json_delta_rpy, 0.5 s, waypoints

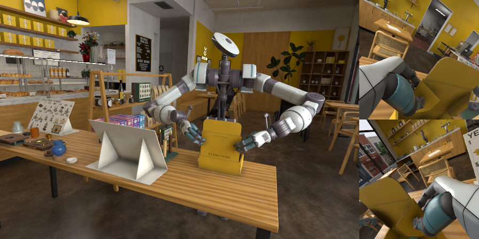R 720 -67 173, 12 86 -50, 99 -14 1, 15, tips 21 41 152, 29 77 154, 5 77 154. L 752 125 172, -11 -86 -50, -99 12 0, 11, tips 22 -44 152, 30 -75 153, 5 -76 153. Base. Camera 1881 58 530, -95 -22 -21, -23 97 4

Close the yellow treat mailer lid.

{"right": {"position": {"x": -7.4, "y": -25.4, "z": 0.7}, "rotation": {"roll": 0.1, "pitch": 0.0, "yaw": 0.1}, "grip": 0.30, "thumb": {"thumb_x": -0.1, "thumb_y": -11.8, "thumb_z": 1.1}, "index": {"index_x": 0.0, "index_y": 9.9, "index_z": 0.0}, "middle": {"middle_x": 1.0, "middle_y": 9.9, "middle_z": -0.6}}, "left": {"position": {"x": 0.8, "y": 28.5, "z": 0.5}, "rotation": {"roll": -0.1, "pitch": 0.0, "yaw": 0.1}, "grip": 0.31, "thumb": {"thumb_x": -0.3, "thumb_y": 15.3, "thumb_z": 0.7}, "index": {"index_x": -0.5, "index_y": -13.1, "index_z": 0.9}, "middle": {"middle_x": 0.0, "middle_y": -9.1, "middle_z": 1.3}}, "base": {"forward": 0.1, "left": -0.4, "turn_left": 0.0}}
